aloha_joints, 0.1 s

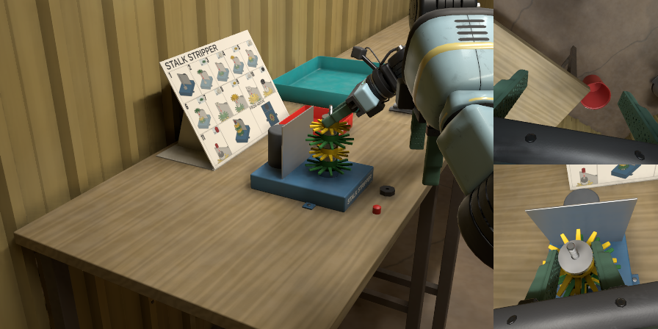R joints -14 107 52 128 54 -70 -103, 547 -389 178, 74 -21 -64, -27 -96 1, 38. L joints 138 18 -67 97 -70 115 -93, 428 57 287, 0 0 -100, 0 100 0, 110. Torso joints 342. Base. Camera 586 820 629, 11 -90 -42, -99 -12 -2
[2.402, 0.313, -1.163, 1.689, -1.214, 2.010, -1.629, 1.00, -0.248, 1.873, 0.903, 2.230, 0.934, -1.217, -1.803, 0.35, 0.342, 0.000, 0.000, 0.000]

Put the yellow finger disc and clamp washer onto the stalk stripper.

[2.402, 0.312, -1.164, 1.687, -1.215, 2.010, -1.630, 1.00, -0.251, 1.873, 0.899, 2.229, 0.933, -1.214, -1.801, 0.26, 0.342, 0.000, 0.000, 0.000]
